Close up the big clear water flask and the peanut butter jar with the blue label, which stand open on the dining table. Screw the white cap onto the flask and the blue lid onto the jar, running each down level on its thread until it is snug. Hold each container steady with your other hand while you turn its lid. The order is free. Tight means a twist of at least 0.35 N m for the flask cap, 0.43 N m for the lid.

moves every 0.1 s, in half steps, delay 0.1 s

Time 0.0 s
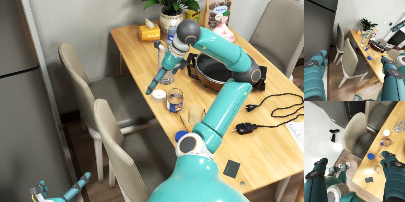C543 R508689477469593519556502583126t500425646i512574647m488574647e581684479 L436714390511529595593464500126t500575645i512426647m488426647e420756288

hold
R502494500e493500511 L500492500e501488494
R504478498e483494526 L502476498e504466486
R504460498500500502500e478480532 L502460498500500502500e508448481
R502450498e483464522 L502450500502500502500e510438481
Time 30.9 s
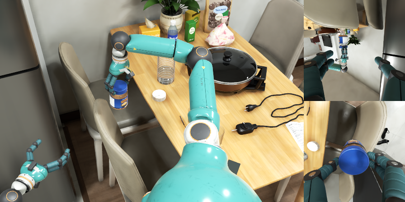C543 R471736523493600504426498432064t500457645i512537646m488539647e550686502 L409742445535506594408486535101t500559645i512441647m488441647e429757329

R605520566497528497500 L499500497
R603522566497528497500
R602530563497528497500
R602538559497526497500
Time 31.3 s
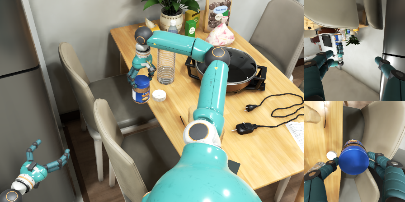C543 R494741538496600503413498451064t500457645i512537646m488539647e563684499 L409742445535506594408486535101t500559645i512441647m488441647e429757329

R601548556497524497500e537500487
R596556550499522497500
R592564546499520497500
R587572542500518496500
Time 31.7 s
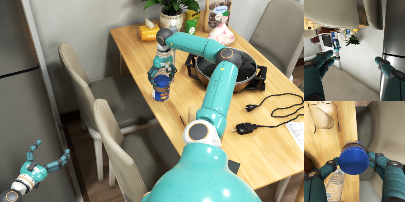C543 R516753550498600501406499467064t500457645i512537646m488539647e570684496 L409742445535506594408486535101t500559645i512441647m488441647e429757329

R559580529499510497500
R534582517501504498500 L500500500
R514562508
R504536501
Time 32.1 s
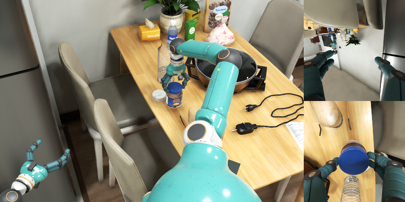C543 R528771555500600500404500473064t500457645i512537646m488539647e568686498 L409742445535506594408486535101t500559645i512441647m488441647e429757329

R501520498
R501514498
hold
hold
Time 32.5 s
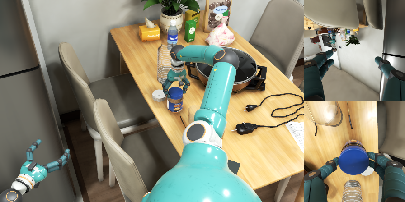C543 R528776555500600501404500474064t500457645i512537646m488539647e567686498 L409742445535506594408486535101t500559645i512441647m488441647e429757329

R500500500t500521497i500484497m500482497
Rt500507499i500494499m500494499
R498498499t500499500i500501500m500501500
R498498499t500498500i500502500m500502500
Rt500498500i500503500m500503500
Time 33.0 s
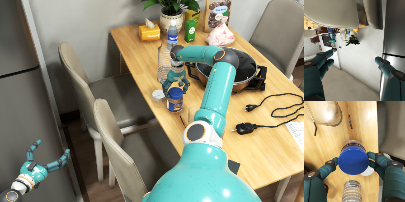C543 R528776555500600501404500473069t500453645i512539646m488540647e567686498 L409742445535506594408486535101t500559645i512441647m488441647e429757329

R500496500t500497500i500504500m500504500
Rt500489500i500514500m500513500
R500496500t500479499i500522500m500520500
R500488500t500475499i500525500m500524500
R502474501t500481500i500523500m500522500
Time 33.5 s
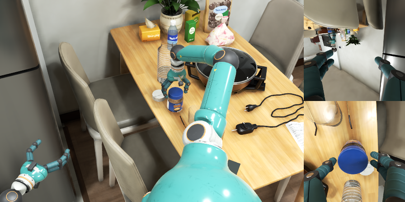C543 R528775555500600501404500473100t500438645i512555647m488555647e567686498 L409742445535506594408486535101t500559645i512441647m488441647e429757329

R503458503500492500500t500492501i500514500
R504446506501478503500t500498501i500507500m500507500
R507446516500456504500i500502500m500502500
R511452526502436507500
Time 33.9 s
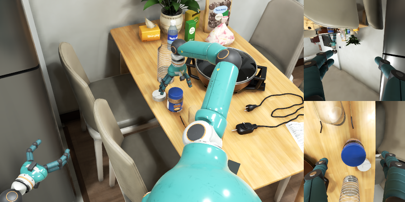C543 R528767556499600501406500466126t500425646i512573647m488573647e569685497 L409742445535506594408486535101t500559645i512441647m488441647e429757329

R513460528501428509500
R513466528500426511500
R511472526501424513500
R511478526503426514500
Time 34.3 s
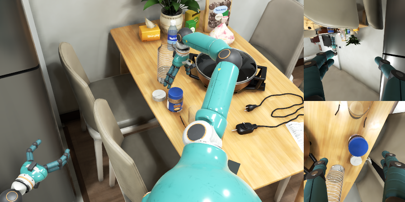C543 R531756563491600498441493420126t500425646i512574647m488574647e568685497 L409742445535506594408486535101t500559645i512441647m488441647e429757329

R513482527505426515500
R515488527506426517500
R518500526508426518500
R518510526512428518500
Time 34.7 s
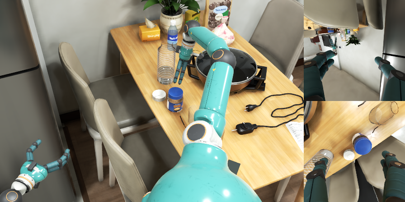C543 R534753568480598492494491401126t500425646i512574647m488574647e561689501 L409742445535506594408486535101t500559645i512441647m488441647e429757329

R515520521518430520500
R513528516524430522500
R513532511530432522500
R512532509535436520500
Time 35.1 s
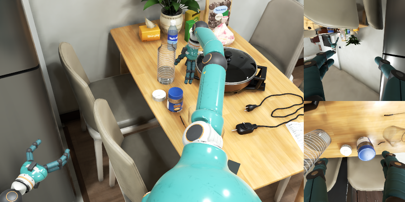C543 R537757572471595491540504409126t500425646i512574647m488574647e558693503 L409742445535506594408486535101t500559645i512441647m488441647e429757329

R508532512543442517500
R504534517551448513500
R498528521559456508500
R491520524563464503500e549470472
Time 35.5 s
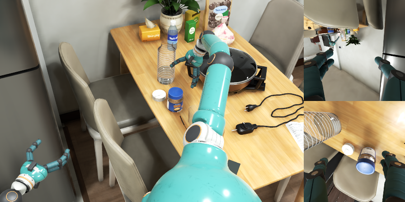C543 R538766576458590508575539446126t500425646i512574647m488574647e566688499 L409742445535506594408486535101t500559645i512441647m488441647e429757329

R484510526569470494500e553474469
R479504526573476488500e548476469
R482498525572486481500
R481494523570492475500
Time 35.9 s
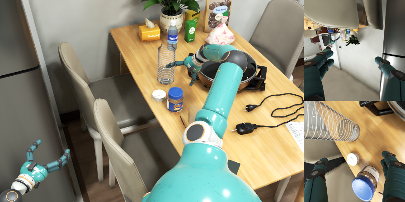C543 R534767582457579543585552489126t500425646i512574647m488574647e576683493 L409742445535506594408486535101t500559645i512441647m488441647e429757329

R478492519559496476500
R478492517550498476500
R480496518545498477500e469494514
R479496522550500470500e471514521
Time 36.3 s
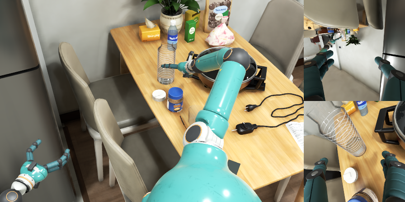C543 R530766587468561572593535512126t500425646i512574647m488574647e572680494 L409742445535506594408486535101t500559645i512441647m488441647e429757329

R475494527555502463500
R477496527545500466500
R477492527531498475500
R486492520518498486500
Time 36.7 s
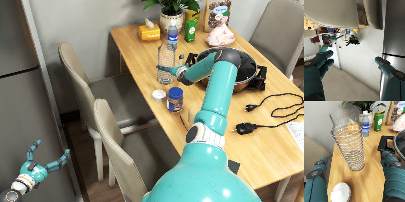C543 R525764593478539590598506521126t500425646i512574647m488574647e566687499 L409742445535506594408486535101t500559645i512441647m488441647e429757329

R495496509509500493500
hold
R497500501
hold
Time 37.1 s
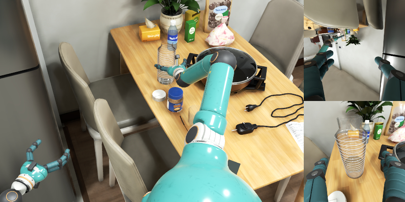C543 R524763595480534592598500521126t500425646i512574647m488574647e565688499 L409742445535506594408486535101t500559645i512441647m488441647e429757329

R500500500
hold
hold
R494516521t500503500i500497500m500497500
R487530544500498500500t500505500i500495500m500495500
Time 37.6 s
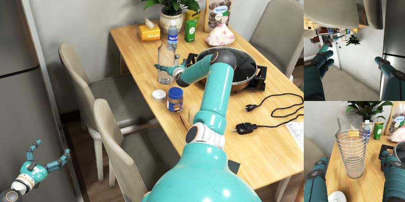C543 R523764596480534592598500521126t500426646i512573647m488573647e564690500 L409742445535506594408486535101t500559645i512441647m488441647e429757329

R484538552
R487536551t500504499i500496499m500497499
R487532544t500503499i500496499m500497499
R489526539t500503500i500496500m500496500
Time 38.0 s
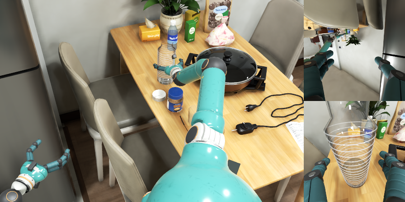C543 R520772608479534592598500522118t500432646i512567647m488567647e557701504 L409742445535506594408486535101t500559645i512441647m488441647e429757329

R491520529t500503500i500495500m500496500
R495514519t500503500i500494500m500495500
R498506510t500503500
Rt500503500i500495500m500496500
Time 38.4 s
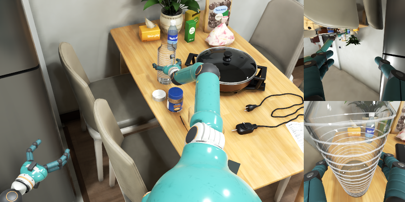C543 R519776612479534592598500522110t500435646i512561647m488562647e553707505 L409742445535506594408486535101t500559645i512441647m488441647e429757329

Rt500503500i500495500m500496500
R500500500t500503500i500495500m500496500
Rt500503500i500495500m500496500
Rt500504500i500495500m500495500
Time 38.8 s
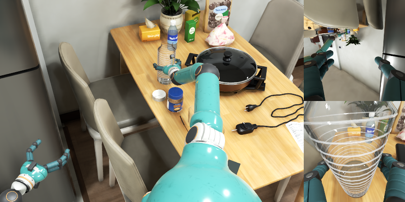C543 R519776612479534592598500522100t500439646i512555646m488558647e553708506 L409742445535506594408486535101t500559645i512441647m488441647e429757329

Rt500504500i500494500m500495500
Rt500504500i500494500m500495500
Rt500504500i500494500m500495500
Rt500504500i500499500m500495500
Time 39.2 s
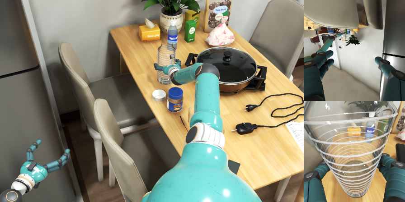C543 R519776612479534592598500522090t500444646i512550646m488552647e553708506 L409742445535506594408486535101t500559645i512441647m488441647e429757329

R498500499498498499500t500504500m500495500
Rt500504500i500501500m500501500
R500500500500500500500i500496500m500497500
R500500500t500514500i500487500m500488500
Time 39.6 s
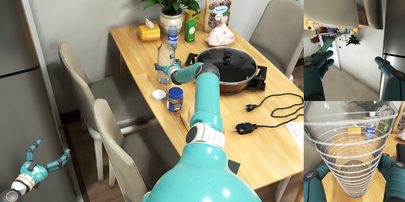C543 R518776612479535591597500523088t500447646i512551646m488552647e553707505 L409742445535506594408486535101t500559645i512441647m488441647e429757329

Rt500524499i500478499m500479499
Rt500528498i500477499m500477499
Rt500530497i500476498m500476498
Ri500477498
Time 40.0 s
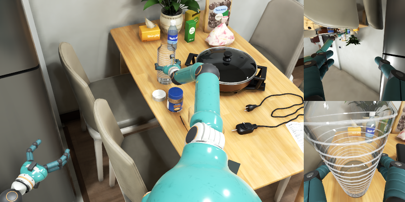C543 R518776612479535591597500523084t500448645i512548647m488549647e553707506 L409742445535506594408486535101t500559645i512441647m488441647e429757329

R500498500 L501496498t500505500i500495500m500495500
R500486500m500476498 L506474496499500497500t500513500i500488500m500488500
R501468498 L514446491498502495500
R498436495 L521422485494504493500i500491500m500491500
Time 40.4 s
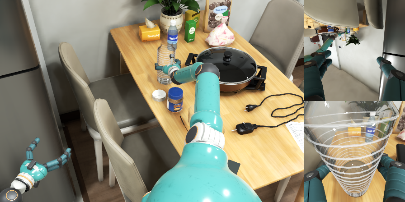C543 R518773612479535591597500523083t500448645i512548647m488549647e554705505 L410736444536506593407488536121t500570646i512431647m488431647e427754327

R490412481502498501500 L522410481491504490500t500503500
R470412454500492500500 L522404481492502488500m500499500
R451424427500486500500 L522408481493502491500e473454492
R440436412500480500500 L519424484494504493500
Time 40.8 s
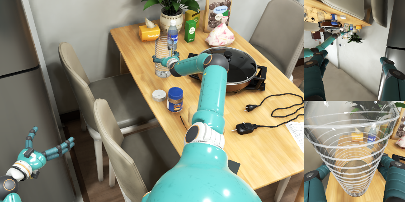C543 R512756603474535590596500528083t500448645i512548647m488549647e562690501 L416716440538510592408497538126t500573645i512427647m488428647e420744324

R437442407500474500500 L515446489496502494500
R435444408500470500500 L508468495
R431446407500468500500 L503486497
R428452410500466500500e531474475
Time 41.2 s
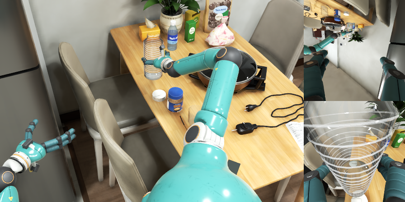C543 R497744582456535583588500547083t500448645i512548647m488549647e570680494 L418708438539511592408500539126t500573646i512427647m488428647e418739323

R424456408500464500500
R421460410500462500500
R418466413500462500500
R415470416500462500500
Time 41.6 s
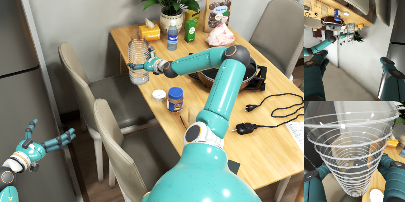C543 R480735562435535567572500570083t500448645i512548647m488549647e574676491 L418708438539510592408500539126t500573646i512427647m488428647e418739323

R412474417500462500500
R408476417500462500500
R409480420500462500500
R413482415500460500500
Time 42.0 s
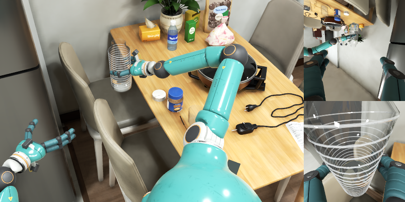C543 R459730543418535546549499587083t500448645i512548647m488549647e570677493 L418708438539510592408500539126t500573646i512427647m488428647e418739323

R416482412500460500500
R421484405500456500500
R429488400500454500500
R438490395499452502500
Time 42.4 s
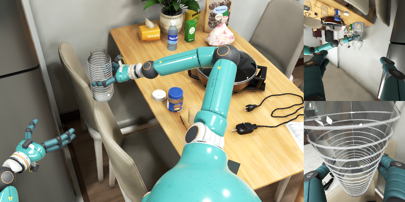C543 R444728525409535521523499597083t500448645i512548647m488549647e566679496 L418708438539510592408500539126t500573646i512427647m488428647e418739323

R446492391500452500500
R453494388500450500500
R462498387500448500500
R470498383500446500500
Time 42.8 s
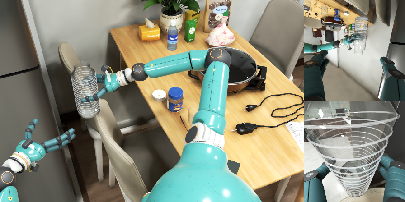C543 R432727496408535481480500598083t500448645i512548647m488549647e558689501 L418708438539510592408500539126t500573646i512427647m488428647e418739323

R476502379500446500500
R480504379500448500500
R483504382500454500500
R488504403498464499500e453528510
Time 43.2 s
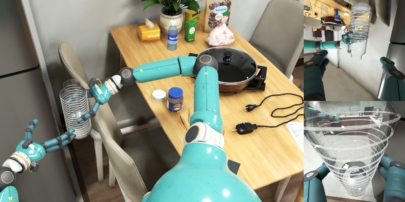C543 R427728469422535448444499583083t500448645i512548647m488549647e547699505 L418708438539510592408500539126t500573646i512427647m488428647e418739323

R491502428500476500500e460514504
R495498457500486500500e478510502
R501500481
R501498496
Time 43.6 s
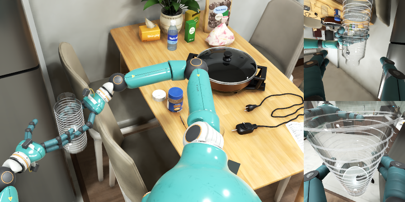C543 R426729458429535439434500575083t500448645i512548647m488550647e542702506 L418708438539510592408500539126t500573646i512427647m488428647e418739323

R500498500500500500500
hold
hold
hold
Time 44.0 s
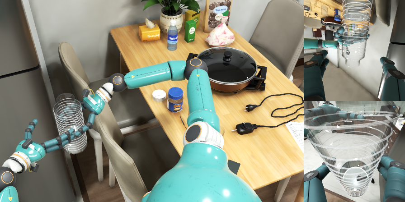C543 R426729458429535438434500575083t500448645i512548647m488549647e541702506 L418708438539510592408500539126t500573646i512427647m488428647e418739323

L512500520t500495500i500505500m500505500
L521500540502502501500
L524498550t500495500
L524498550501500503500t500497500i500504500m500504500
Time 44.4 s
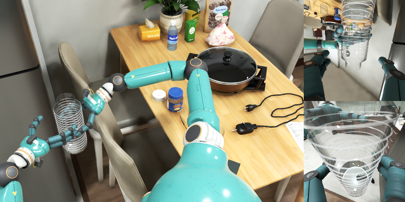C543 R426729458429535439434500575083t500448645i512548647m488549647e541702506 L421708444540510591408500540119t500569646i512432647m488433647e419739327

L524500548t500497500i500504500m500504500
L525500546501500503500i500504500m500504500
L520500538t500497500i500504500m500504500
L516498532t500497500i500504500m500504500
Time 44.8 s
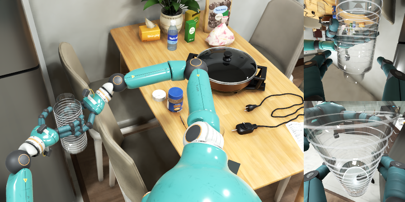C543 R426729458429535439434500575083t500448645i512548647m488549647e541702506 L426708455540510591408498540110t500565646i512437647m488438647e420737337

L512498524t500497500i500504500m500504500
L509500516t500497500i500504500m500504500
L505500508t500497500i500504500m500504500
Lt500497500i500504500m500504500
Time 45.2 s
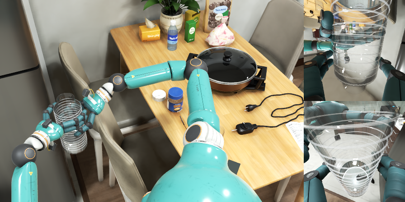C543 R426729458429535439434500575083t500448645i512548647m488549647e541702506 L428708459540510591408498540102t500561646i512441647m488442647e421736340

Lt500497500i500504500m500504500
Lt500497500i500504500m500504500
Lt500497500i500504500m500504500
Lt500497500i500504500m500504500
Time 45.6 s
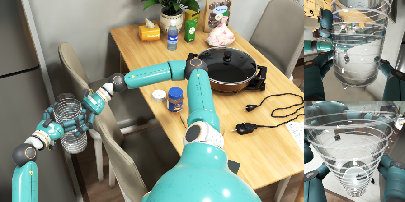C543 R426729458429535439434500575083t500448645i512548647m488549647e541702506 L428708459540510591408498540093t500557646i512446647m488447647e421736340

Lt500496500i500504500m500504500
Lt500501500i500504500m500504500
Li500504500m500505500
Li500504500m500499500
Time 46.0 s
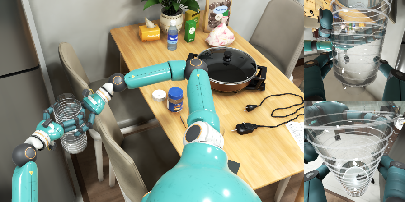C543 R426729458429535439434500575083t500448645i512548647m488549647e541702506 L428708459540510591408498540090t500557646i512450647m488451647e421736340

Li500504500m500499500
Lt500492500i500503500m500504500
Lt500480500i500511500m500513500
Lt500471498i500519499m500520499
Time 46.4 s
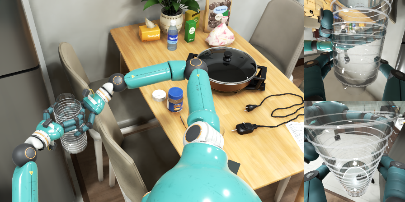C543 R426729458429535438434500575083t500448645i512548647m488549647e541702506 L428708459540510591408498540086t500555646i512451647m488452647e421736340

Rt500522499i500483499m500482499 Lt500470497i500523498m500523498
R502498501t500508500i500494500m500494500 Lt500470497i500525497m500524497
R501498503t500499500i500501500m500501500
R501498503t500498500i500502500m500502500
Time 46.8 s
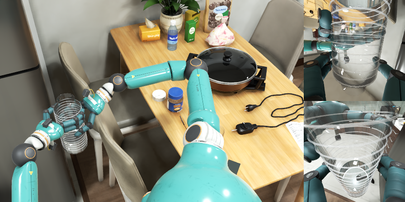C543 R426729458429535438434499575085t500447645i512548647m488550646e542702506 L428708459540510591408498540084t500553645i512451647m488452647e421736341

Rt500498500i500503500m500503500
R502500501t500497500i500504500m500504500
R504500501t500491500i500511500m500510500
R510496508t500491500m500508500
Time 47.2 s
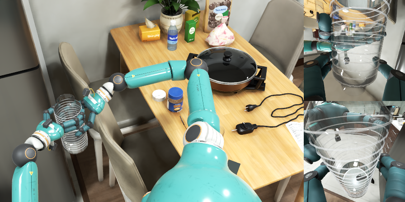C543 R426728458429535439434500576092t500443645i512552647m488554647e542702506 L428708459540510591408498540084t500553645i512451647m488452647e421736340

R520492514t500495500
R535486526
R548478542501500498500t500501500
R560472568497502490500t500501500 L501496498501500503500
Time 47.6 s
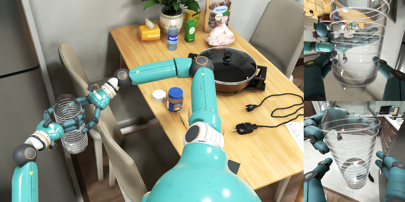C543 R434725465429535439435500576106t500437645i512560647m488560647e550697505 L428708459540510591408498540084t500553645i512451647m488452647e421736340

R563468593494508483500
R552474610490514475500 L500498500
R534484618489518468500 L499502502
R525494625487524461500 L496524505501498503500
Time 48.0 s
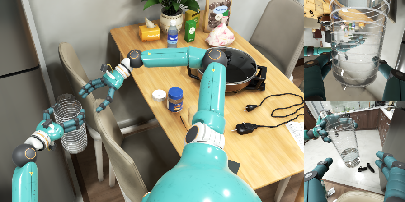C543 R445720488431545443444517581106t500438645i512560647m488560647e557688502 L428708459540510591408497540084t500553645i512451647m488452647e421736340

R523500625486528458500 L492548510502496505500
R525510623486534458500 L490560509502496505500
R529520618487538461500 L488558508503496508500
R533534615488544459500 L488558508503494510500
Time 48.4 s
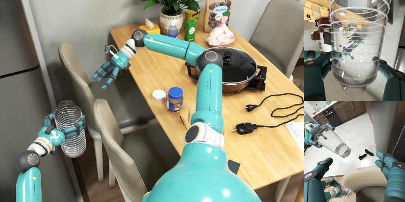C543 R450722513434559453470537588106t500438645i512560647m488560647e554692503 L426719461537510592408493538084t500553645i512451647m488452647e423741340

R535546610488548459500 L489558511505494510500
R537558604490552460500 L489560511505494510500
R541566599490554460500e477508504 L490560509503494510500
R544570596492556460500 L490558509503492510500
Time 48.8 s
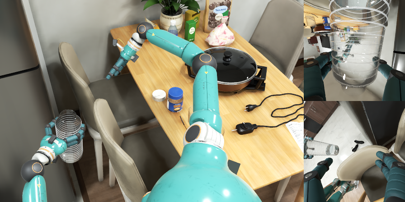C543 R459735540442577473523547585106t500438645i512561647m488560647e548696505 L423734464531509595407485532084t500553645i512451647m488452647e428750340

R545572590494558459500 L487560510505492510500
R553576585495558457500 L489558511505494510500
R560576579497558458500 L489558511503496510500
R568578569501556460500 L490556509501496509500
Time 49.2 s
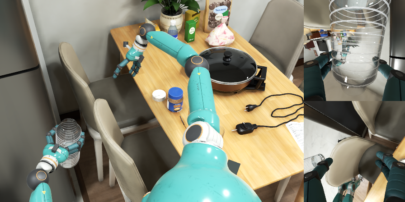C543 R472752560461592491570535562106t500438645i512561647m488560647e541700506 L420747467526508596407477527084t500553645i512451647m488452647e433757342

R574580559504552463500 L491550507502496507500
R582580549505548464500 L494530504
R587578540506542468500 L499508502
R593578532508536473500
